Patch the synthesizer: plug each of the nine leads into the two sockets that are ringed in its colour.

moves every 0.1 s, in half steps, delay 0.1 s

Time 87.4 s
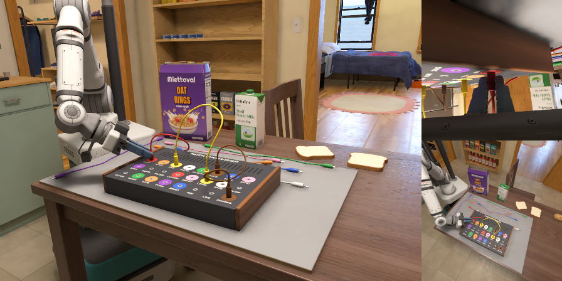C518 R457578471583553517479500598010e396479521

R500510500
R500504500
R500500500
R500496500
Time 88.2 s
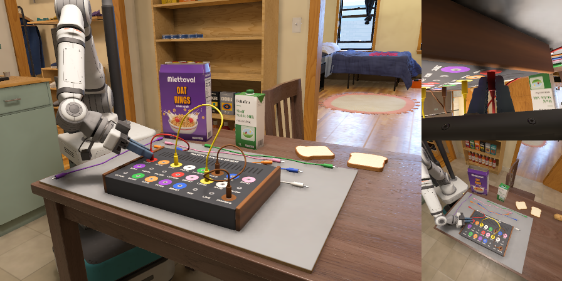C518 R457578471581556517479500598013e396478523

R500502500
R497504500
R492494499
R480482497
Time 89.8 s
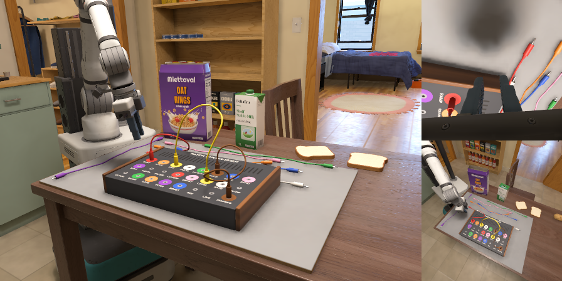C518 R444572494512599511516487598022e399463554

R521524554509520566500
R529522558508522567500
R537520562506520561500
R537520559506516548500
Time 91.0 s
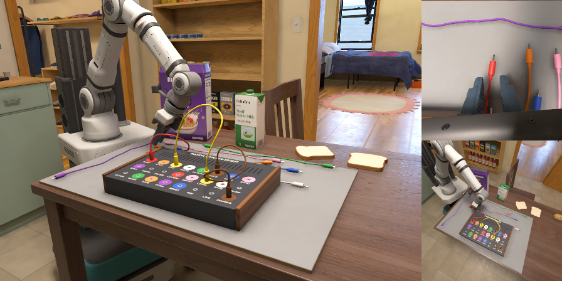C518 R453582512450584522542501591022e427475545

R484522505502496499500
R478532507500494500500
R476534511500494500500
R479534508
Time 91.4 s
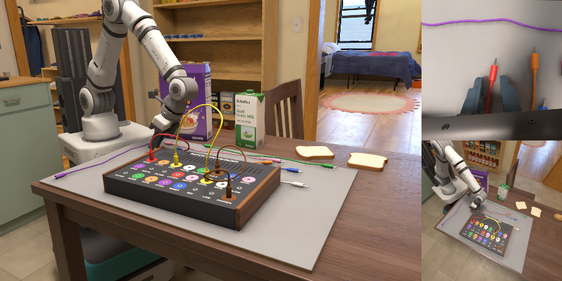C518 R449589513450584521539500592022e428476544

R484528505
R491520504
R495512504
R498506501
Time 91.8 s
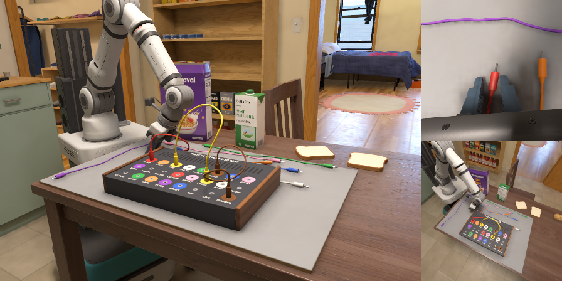C518 R446593514450584521538500592022e428477543

hold
R500502500500500500478
hold
hold
R500502500
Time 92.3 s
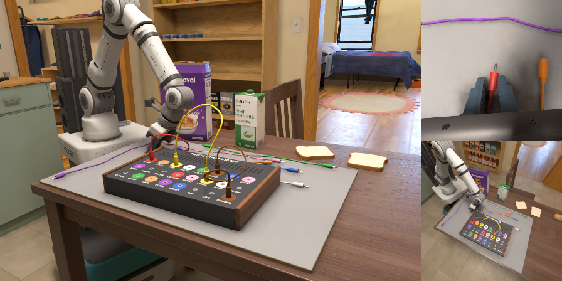C518 R446593514450584521538500592011e428477543

hold
hold
hold
hold
R503490500
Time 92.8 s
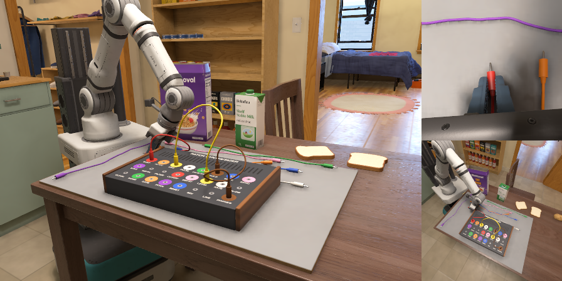C518 R446593514450584521538500592010e428477543

R503478498500500500500
R507462492
R511450482500498497500
R516440448502494486500
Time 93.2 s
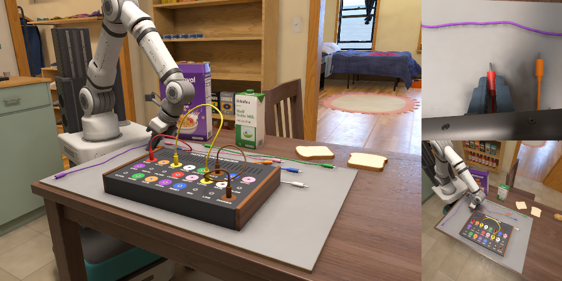C518 R448588513450584521538500592010e427475545

R517430417502490476500
R512428400502484466500
R510430397501480459500
R504430399502478453500
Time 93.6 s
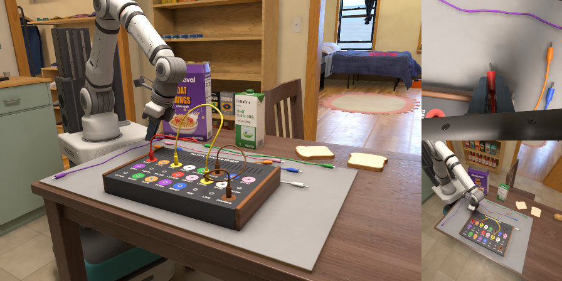C518 R451571492470593518526489596010e417472543

R499432403503476448500
R495434406503474445500
R491438409502474443500
R493444408502474443500
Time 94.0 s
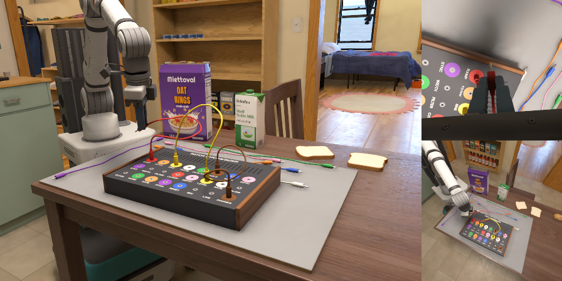C518 R451558474501598519505481598010e409470540

R496452405502474443500
R502470400505474444500
R510486400505474444500
R521508402503474445500
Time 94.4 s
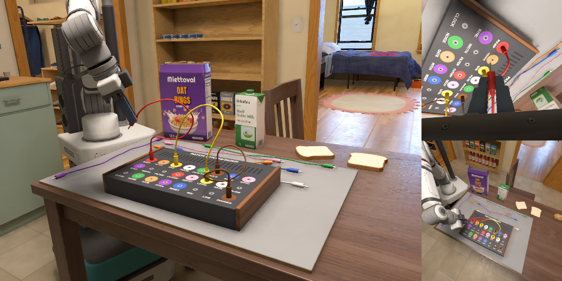C518 R451549451541587528474482595010e401480522

R533526415503476448500
R551546444502480453500
R563558477503482458500
R576566508503484465500
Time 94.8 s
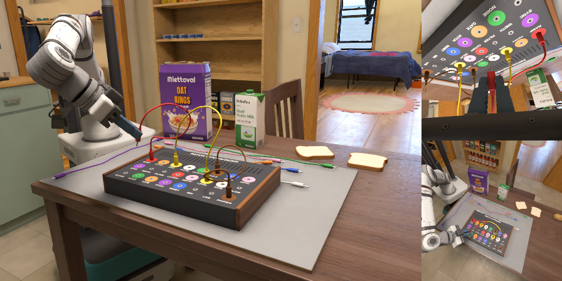C518 R460557438563567538454493589010e402499504

R580574527503486470500
R570564530502492479500
R555548523502496489500
R534528515501498494500
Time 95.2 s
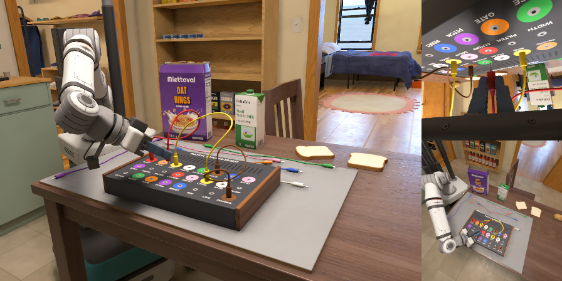C518 R475570443570556544447500585010e409506500

R518516507
R505504504
hold
hold
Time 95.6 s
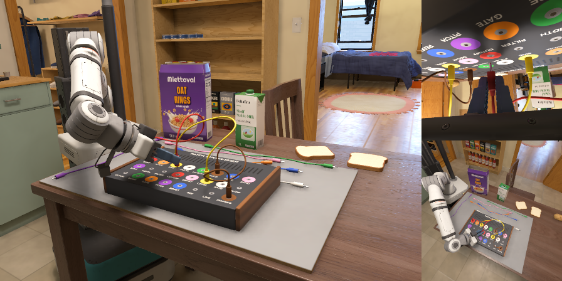C518 R478572444571555544447500585010e410507500

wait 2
R500502500
R498504501
R498506501
R500508500
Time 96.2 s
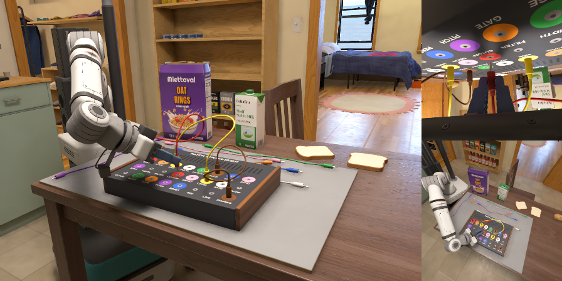C518 R478573444571555544447500585010e410507500

R500512500
R500512500
R498512501
R500512500
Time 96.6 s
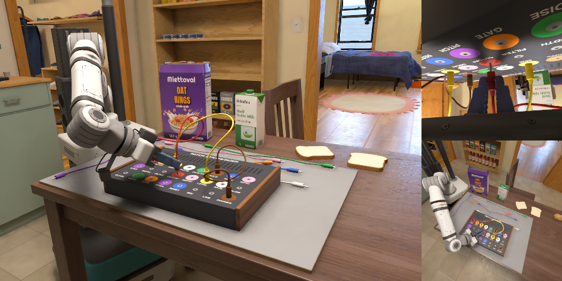C518 R478575444571555544447500585010e410508499

R500512500
R500514500
R500518500500500503500
R500516500
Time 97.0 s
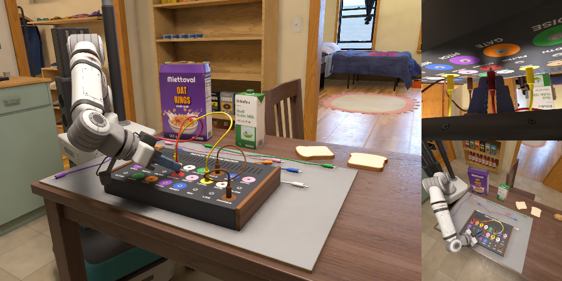C518 R478577444571554544447501585010e410509499

R500520500
R500524500
R500528500
R500524500
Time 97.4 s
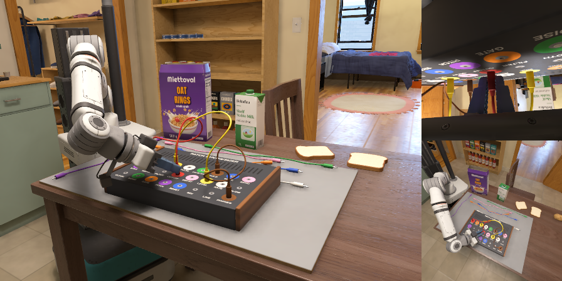C518 R478578444572554544447501585010e410510498

R500520500
R500516500
R500512500
R500506500
R500502500
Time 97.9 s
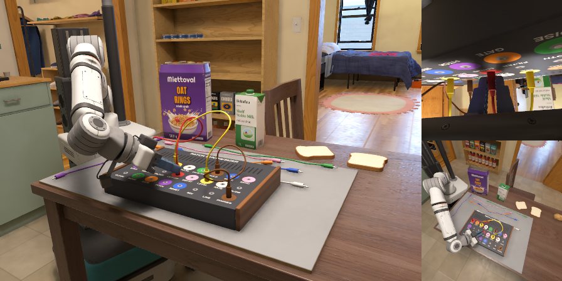C518 R478578444571554544447501585010e410510499

R500498500
R498496501
hold
hold
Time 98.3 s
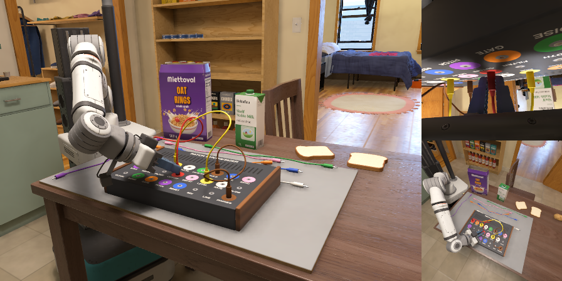C518 R478578444571555544447500585010e410509499

R498498501500500500512
hold
R500500500
R499502498
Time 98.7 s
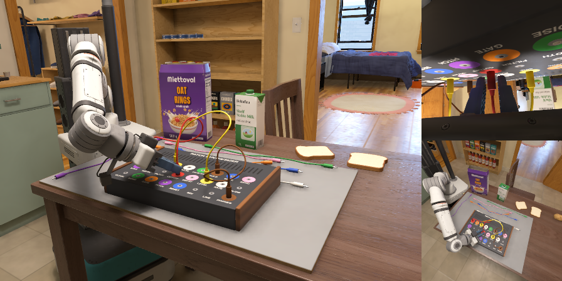C518 R478578444571555544447500585022e410509499

R491494494
R479480488
R455460474
R433444458498500501500
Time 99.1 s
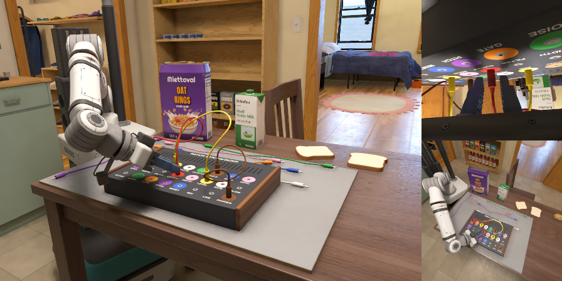C518 R476576443571555544447500585022e409509499

R417434447492496503500
R413430445489494506500
R420430450485492506500
R434432459482490509500
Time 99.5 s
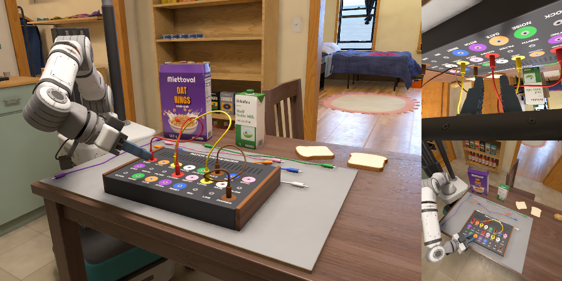C518 R457561431568560542445503583022e399511495

R470430483482490509500
R509428508480488507500
R549424535473484510500
R576426551465478514500
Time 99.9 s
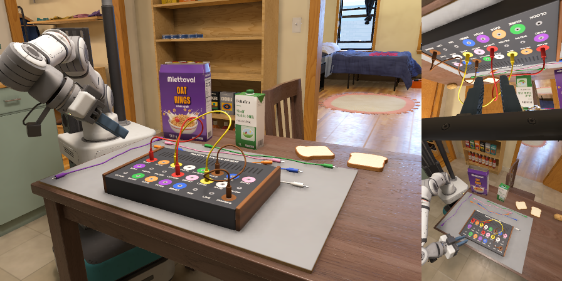C518 R453546429560571538437512577022e401505499

R592434559461474515500
R596446561457472513500
R600458560454468512500
R603468560453466511500
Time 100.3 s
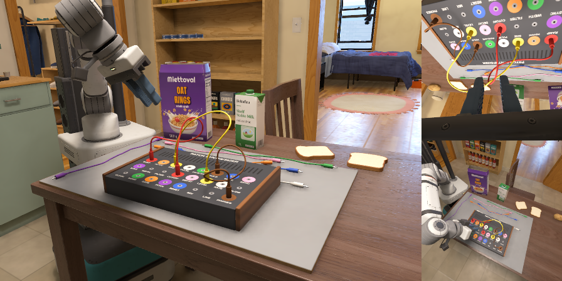C518 R473533442546585524422526557022e413490515

R606486558452464509500
R605498556452462509500
R604510554450460507500
R603522550451458505500
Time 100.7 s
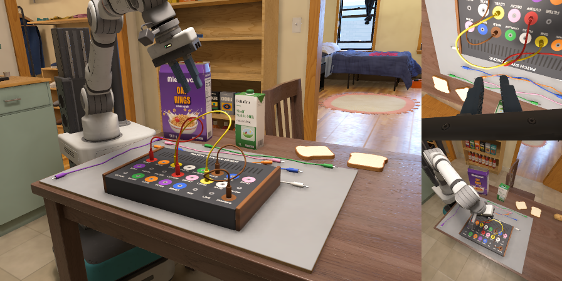C518 R495530454536593503409535521022e423482530

R603528550452456503500
R602536548454456502500
R599542548453456501500
R598546546454456499500
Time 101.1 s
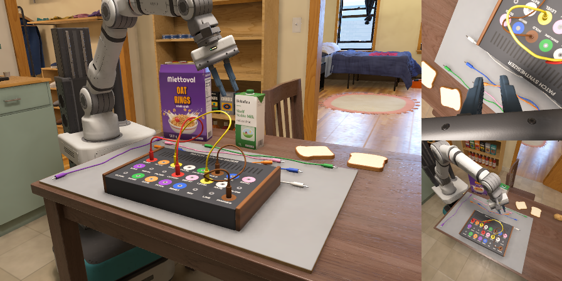C518 R518537465536591481408532478022e430479541

R598552546456456498500
R597560545458458497500
R595564543461460495500
R597566542464460495500
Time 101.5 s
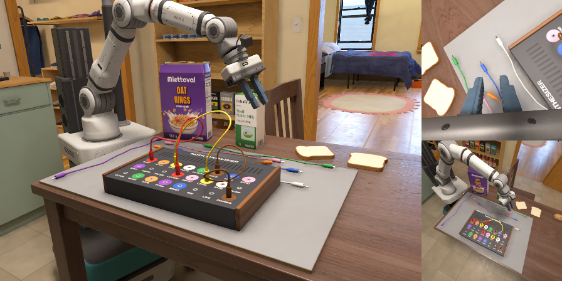C518 R539549475547582466422520441022e438482546

R596572538468464494500
R593574533471468494500
R586582518476474495500
R580590503482480496500
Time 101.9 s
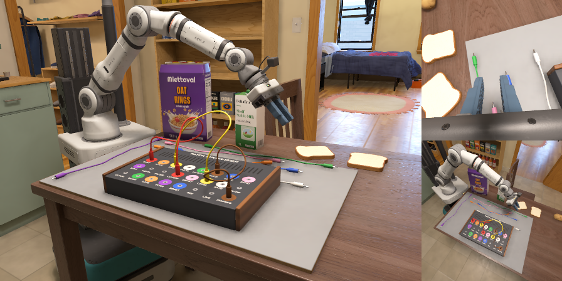C518 R560564483559571462441505419022e451492546

R574590495489486496500
R562578493493492498500
R541552494
R522528496
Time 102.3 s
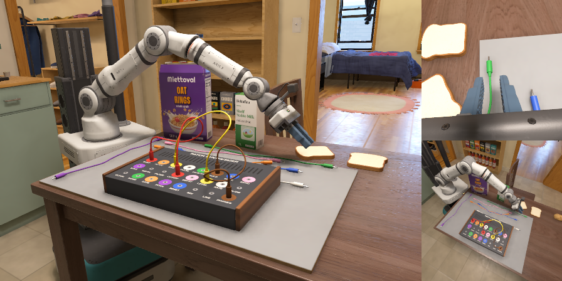C518 R574580483563567462449499414022e460505544

R508510497
hold
hold
hold
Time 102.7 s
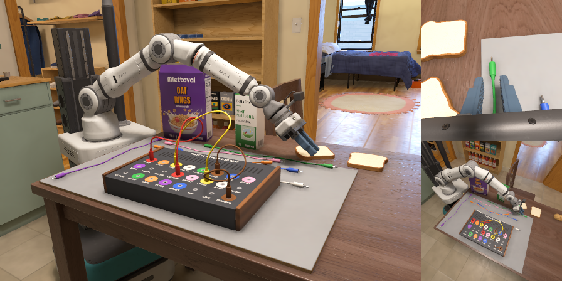C518 R577584482564567462449499414022e463510543

R510508493
R519516486502500499500
R527526482
R528526481500500497500
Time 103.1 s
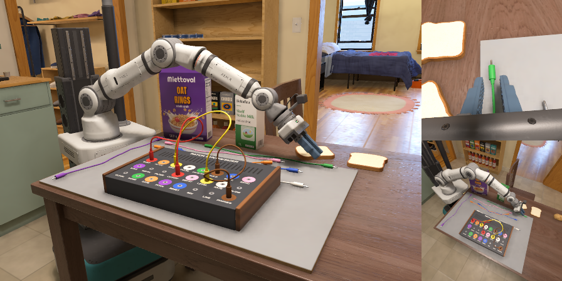C518 R580587480564567462449500414022e465516541

R524526485
R516522488
R510514493
R505510496
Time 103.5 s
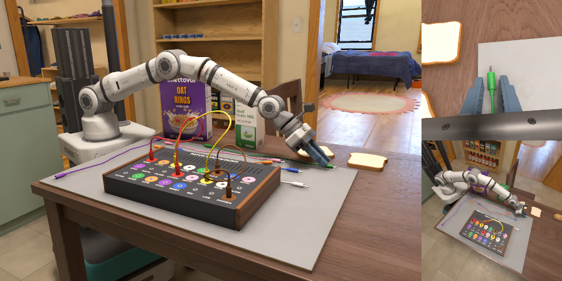C518 R584592477564567462449501414022e468524539

R502504499
hold
hold
R500502500500500500478
hold
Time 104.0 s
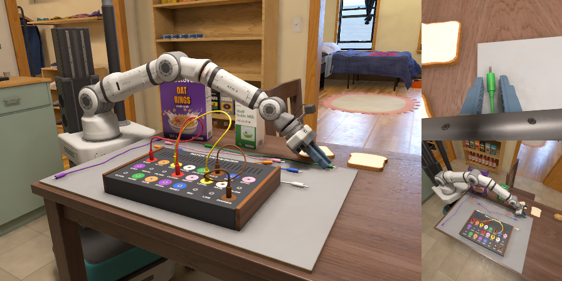C518 R585593477565566462449501414022e468525539

hold
hold
hold
hold
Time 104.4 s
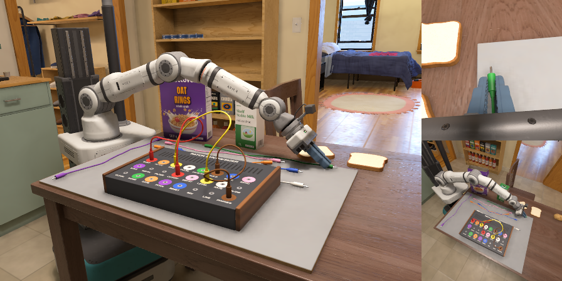C518 R585593477565566462449501414010e468525539

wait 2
R500488500
R497472500
R480448500503504500500
R456436498507508500500
R423438498514516502500
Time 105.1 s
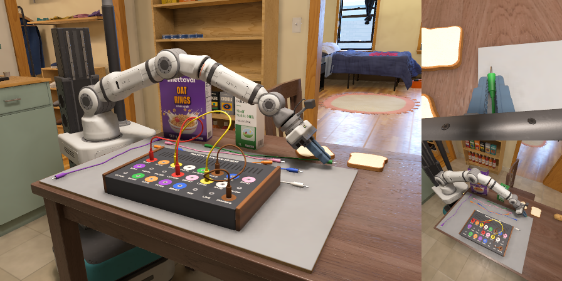C518 R582585477564567462447502415010e465516540

R396446496522522503500
R386446496530528503500
R386444496534532502500
R394438495537538502500
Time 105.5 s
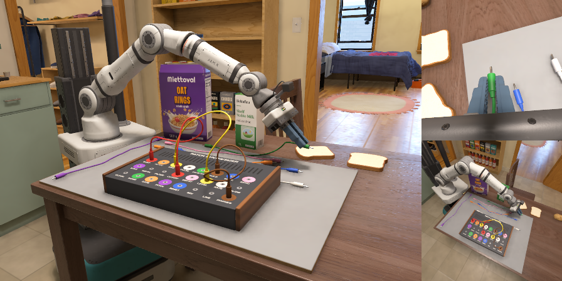C518 R560573476557574464433516427010e451495542

R400432493540542503500
R406426491544544502500
R412422489546544501500
R418416487547546499500
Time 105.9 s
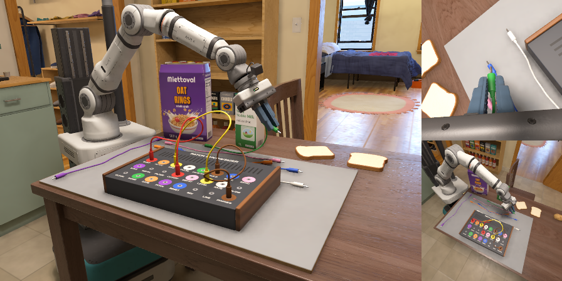C518 R541560474547583470417531454010e441485543

R421414485550546500500
R420418480550546500500
R417424473549546498500
R412436463550546497500
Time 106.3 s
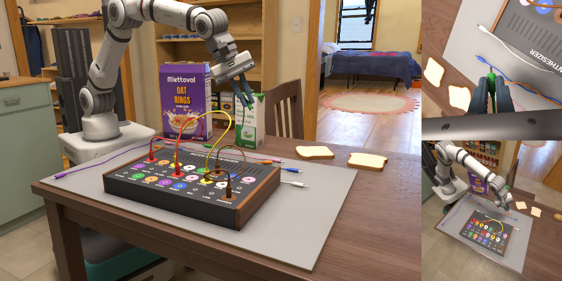C518 R521541471540591489409540503010e429479539

R405452454550544497500
R403478441549542495500
R401500432548540497500
R403526425548538497500
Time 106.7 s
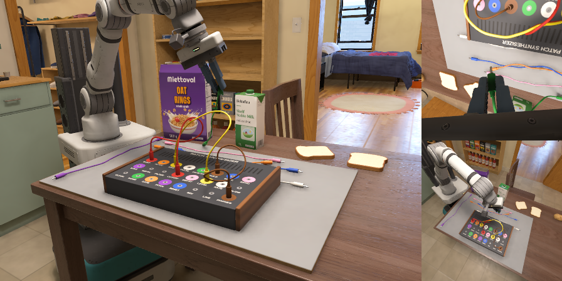C518 R500532460542590509418534546010e421483527

R411546425545536496500
R421562429539532495500
R435572441534526495500
R466578465528520497500
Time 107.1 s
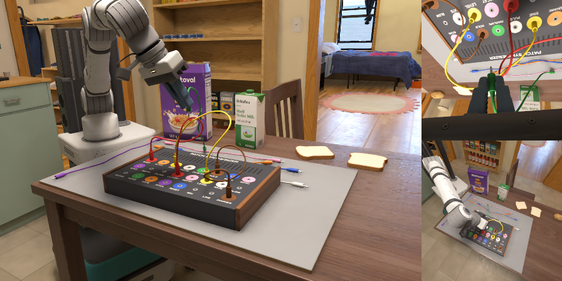C518 R482543444549583526434516573010e414494512

R501578494523516498500
R537584522519514498500
R557590535518512497500
R557578535513508498500
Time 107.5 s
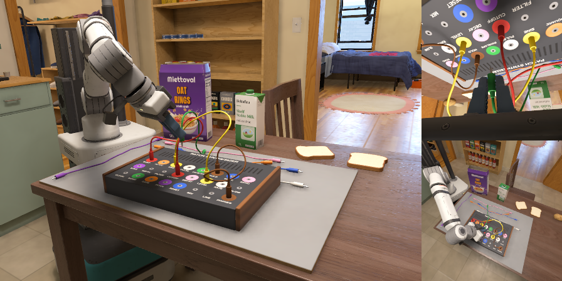C518 R483558443554578533442505582010e415499508

R542558529507506500500
R524534519
R513516510
R505506504
